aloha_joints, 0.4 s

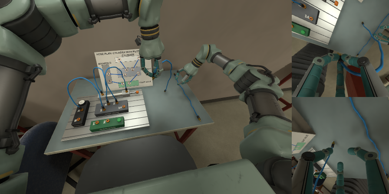R joints 82 48 -80 58 -104 98 -46, 613 -357 122, 10 40 -91, -90 -36 -25, 44, tips 0 -30 147, 26 15 146, -26 15 147. L joints 116 -1 -93 76 -94 103 10, 462 -115 323, -1 -14 -99, 82 -56 7, 8, tips 0 12 146, 10 -5 146, -12 -7 145. Torso joints 326. Base. Head -10 48. Camera 105 -16 579, 66 -11 -75, -17 -98 0
[2.032, -0.009, -1.627, 1.332, -1.634, 1.793, 0.174, 0.06, 0.000, 0.012, 0.146, 0.010, -0.005, 0.146, -0.012, -0.007, 0.145, 1.436, 0.832, -1.392, 1.011, -1.818, 1.705, -0.806, 0.31, 0.000, -0.030, 0.147, 0.026, 0.015, 0.146, -0.026, 0.015, 0.147, 0.326, 0.000, 0.000, 0.000, -0.175, 0.838]

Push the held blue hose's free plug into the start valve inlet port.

[2.032, -0.008, -1.627, 1.333, -1.634, 1.792, 0.175, 0.00, 0.000, 0.002, 0.141, -0.002, 0.004, 0.138, -0.001, 0.000, 0.139, 1.338, 0.905, -1.342, 1.323, -1.911, 1.450, -0.599, 0.31, 0.000, -0.030, 0.146, 0.026, 0.015, 0.147, -0.026, 0.015, 0.147, 0.326, 0.000, 0.000, 0.000, -0.175, 0.838]
